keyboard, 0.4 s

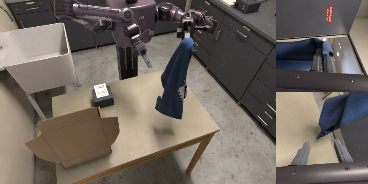R 63 641 774, 47 66 -58, -2 -65 -76, 53. L 198 421 647, -20 -7 -98, -14 -99 9, 3. Base. Camera 1759, 0 74 67, 100 0 0

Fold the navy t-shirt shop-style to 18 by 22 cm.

L> d4 w4 i1 e1 j13 x3
